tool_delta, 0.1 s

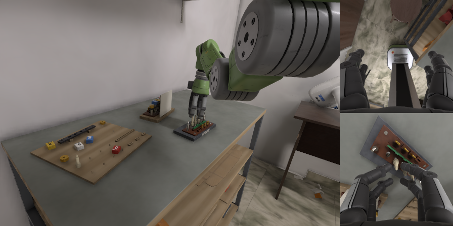R 123 283 714, -10 99 -3, 1 -3 -100, 17, tips 18 -16 147, 18 17 147, -18 15 147, -18 -15 147. L -255 166 66, 0 100 0, 16 0 99, 126, tips 18 74 147, 18 -74 147, -18 -74 147, -18 74 147. Base. Camera 357, 2 37 93, 100 -6 0

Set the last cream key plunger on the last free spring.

R497501488500500500501t500499500i500500499m500500500r500500500 L500500500500500500500 B500500500
